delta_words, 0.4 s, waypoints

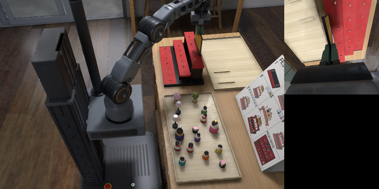R 265 734 1170, 0 99 -13, -100 0 -2, 4. Base. Camera 962, -4 72 70, 100 6 0

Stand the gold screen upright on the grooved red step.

R right 1 down 2 away 1 close 4 B500500500
